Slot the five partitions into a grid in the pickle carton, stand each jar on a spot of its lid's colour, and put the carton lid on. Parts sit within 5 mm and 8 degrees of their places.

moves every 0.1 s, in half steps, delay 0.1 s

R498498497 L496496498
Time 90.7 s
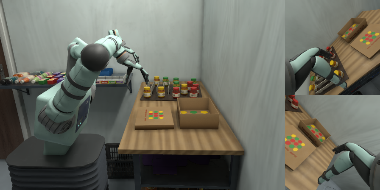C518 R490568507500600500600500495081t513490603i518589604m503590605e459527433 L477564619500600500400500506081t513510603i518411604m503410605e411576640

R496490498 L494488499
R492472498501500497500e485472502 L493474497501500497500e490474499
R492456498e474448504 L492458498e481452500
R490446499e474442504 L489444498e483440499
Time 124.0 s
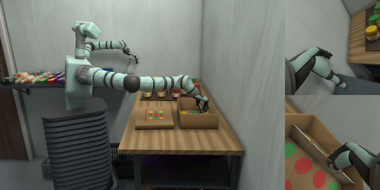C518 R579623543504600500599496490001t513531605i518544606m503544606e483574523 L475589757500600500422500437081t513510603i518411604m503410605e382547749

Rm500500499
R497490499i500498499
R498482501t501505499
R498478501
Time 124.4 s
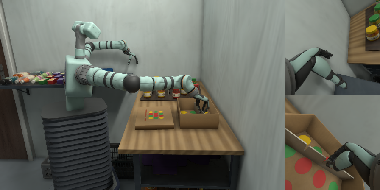C518 R579623543504600500599496490000t512530604i517541605m503544605e483573523 L475589757500600500422500437081t513510603i518411604m503410605e382547749

R496480500
R496486500
hold
hold
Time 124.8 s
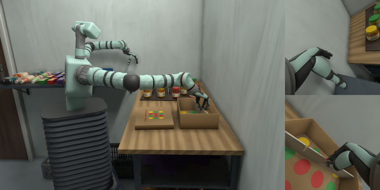C518 R579620543504600500599496490000t512530605i518541605m503545605e483572523 L475589757500600500422500437081t513510603i518411604m503410605e382547749

hold
R499498498499508503500
R499500498499518503500
R500502500501522502500
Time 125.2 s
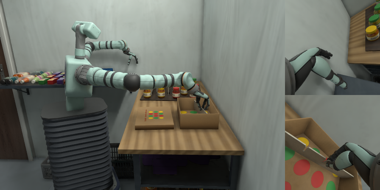C518 R579620543502600500599498486000t512530605i518541605m503545605e483572523 L475589757500600500422500437081t513510603i518411604m503410605e382547749

R500502500501522502500
R499504498499516503500
R499508498499508503500
R499510498
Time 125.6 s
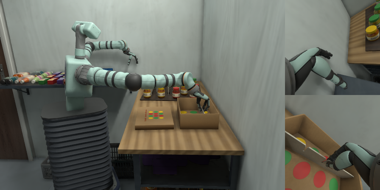C518 R579622543501600500596499473000t512530605i518541605m503545605e485573526 L475589757500600500422500437081t513510603i518411604m503410605e382547749

R497510499
hold
R497500499
hold
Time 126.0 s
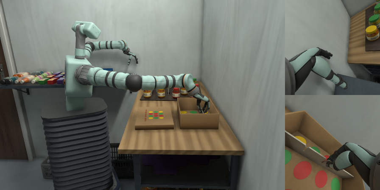C518 R579624543500600500596500472000t512530605i518541605m503545605e485574527 L475589757500600500422500437081t513510603i518411604m503410605e382547749

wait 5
R497500499
hold
hold
Rt502504499i500501500
Rt501501500
Rt500499500m500501500
Rt500499500i500502501m500502500
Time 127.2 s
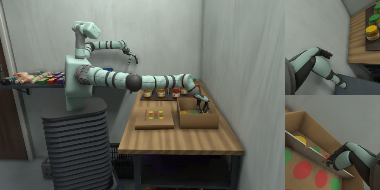C518 R579624543500600500596500472000t512530605i518541605m503545605e485574527 L475589757500600500422500437081t513510603i518411604m503410605e382547749

Rt500498500i500503501m500503500
Rt500498500i500504501m500503500
Rt500495499i500508500m500506500
Ri500514501m500506500
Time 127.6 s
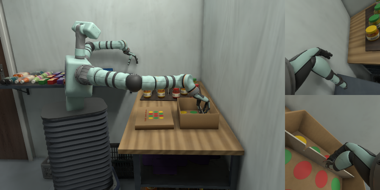C518 R579624543500600500596500472005t512527605i518542605m503547605e485574527 L475589757500600500422500437081t513510603i518411604m503410605e382547749

Rt501499500
Rt501501500i500506500
hold
Ri500499499
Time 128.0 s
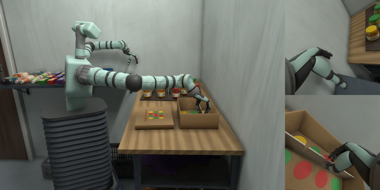C518 R579624543500600500596500472017t512524605i518554606m503553605e485574527 L475589757500600500422500437081t513510603i518411604m503410605e382547749

hold
hold
hold
hold
